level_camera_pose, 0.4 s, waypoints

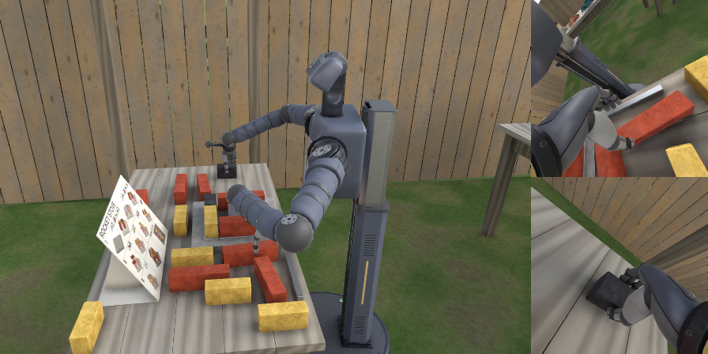R -197 905 2019, 0 100 -1, -13 1 99, 44, tips 16 17 124, 21 76 125, 4 76 125, -13 76 122, -28 75 109. L 15 813 1175, -4 100 -1, -96 -4 -26, 72, tips 15 -3 125, 21 -90 125, 4 -90 125, -13 -90 121, -28 -93 108. Base. Camera 951, 0 43 90, 100 0 0
R451726755500600499487501599044t500500500i500500500m500500500r500500500l500500500 L504703544496600499404496474072t500500500i500500500m500500500r500500500l500500500 B500500500

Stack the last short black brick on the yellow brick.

R451726755500600499487501599029t501531492i500482496m501491498r500496499 L504711534499600500405499470072l500501500
